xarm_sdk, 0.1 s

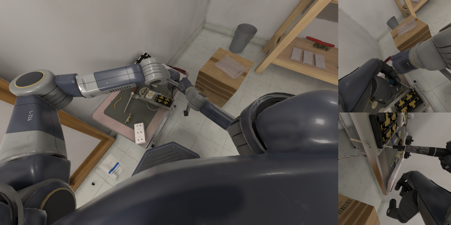R 490 -269 522, 52 -62 -59, 77 64 0, 13, tips 18 27 106, 18 67 108, 7 44 74, -10 40 66, -21 39 59. L 439 -152 610, 4 -1 -100, -64 77 -3, 5, tips 12 -37 124, 24 -53 124, 7 -59 125, -10 -43 56, -22 -42 51. Camera 91 -20 1082, 42 -13 -90, -31 -95 0
right.set_servo_cartesian([490.2, -269.4, 521.8, 179.8, 53.9, 129.7])
right.set_gripper_position(117)
right.move_thumb(17.6, 27.1, 106.1)
right.move_index(17.9, 66.9, 107.6)
right.move_middle(6.6, 43.8, 73.8)
right.move_ring(-10.2, 40.1, 66.1)
right.move_little(-21.1, 38.9, 59.3)
left.set_servo_cartesian([438.9, -152.0, 610.0, -178.2, 1.3, -140.4])
left.set_gripper_position(41)
left.move_thumb(12.0, -36.5, 123.9)
left.move_index(23.5, -53.1, 124.4)
left.move_middle(6.5, -59.2, 125.4)
left.move_ring(-10.3, -43.3, 56.0)
left.move_little(-22.0, -41.8, 50.8)

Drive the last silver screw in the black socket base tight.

right.set_servo_cartesian([490.3, -269.4, 521.8, 179.8, 53.9, 129.7])
right.set_gripper_position(118)
right.move_thumb(17.5, 27.2, 106.1)
right.move_ring(-10.2, 40.6, 65.8)
right.move_little(-21.3, 39.3, 59.0)
left.set_servo_cartesian([438.6, -151.9, 609.4, -178.3, 1.3, -117.9])
left.set_gripper_position(0)
left.move_thumb(15.8, -51.2, 118.9)
left.move_index(22.6, -49.8, 123.1)
left.move_middle(5.9, -48.4, 120.6)
left.move_ring(-10.7, -42.8, 55.5)
left.move_little(-21.3, -41.0, 51.4)
